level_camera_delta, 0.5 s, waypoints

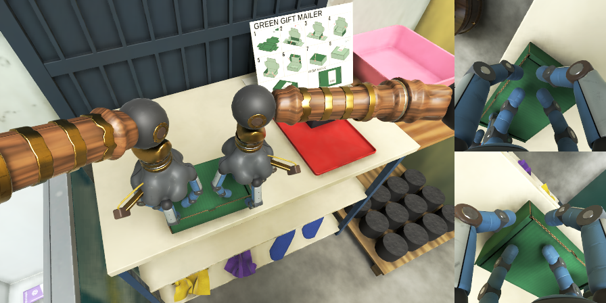R 39 624 372, -3 100 -1, -93 -3 -37, 64, tips 0 -42 179, 41 0 178, 0 41 178, -42 0 179. L -131 596 309, 2 100 1, -98 2 -20, 32, tips 0 26 179, 27 0 179, 0 -26 179, -28 0 179. Base. Camera 1530, 0 78 62, 100 0 0

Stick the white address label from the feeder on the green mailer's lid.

R500501500500500500499t500501499i500500500m500500500r500500500 L511500511500541501479t500486496i481500493m500517493r519500493 B500500500
